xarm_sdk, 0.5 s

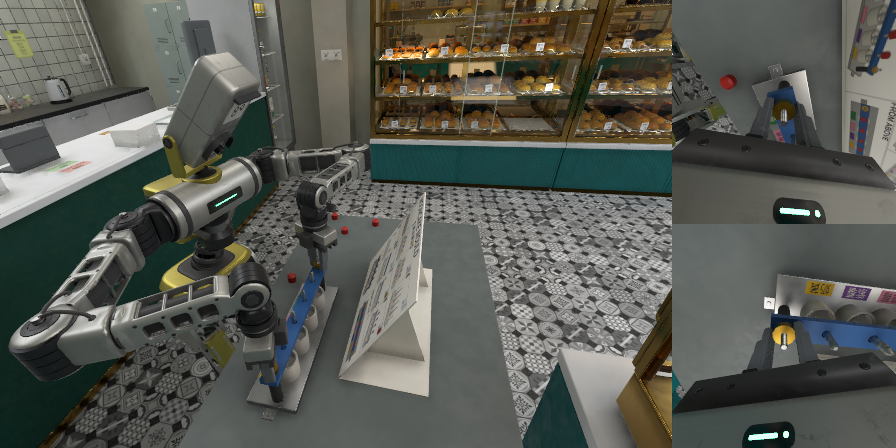R 437 -250 962, 0 0 -100, -59 80 0, 28. L 343 67 960, 0 0 -100, 98 -22 0, 29. Base. Camera 783 -521 1529, -46 72 -52, 86 51 -6
right.set_servo_cartesian([437.2, -249.9, 961.9, 180.0, -0.2, -143.5])
right.set_gripper_position(218)
left.set_servo_cartesian([342.5, 66.6, 960.1, -179.8, 0.2, 77.4])
left.set_gripper_position(226)
base.move(0.0, 0.0, 0.0)

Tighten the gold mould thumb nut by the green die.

right.set_servo_cartesian([437.2, -249.9, 961.9, 180.2, 0.1, -154.5])
right.set_gripper_position(114)
left.set_servo_cartesian([342.6, 66.6, 961.1, -179.8, 0.3, 66.8])
left.set_gripper_position(115)
base.move(-0.3, 0.0, 0.0)
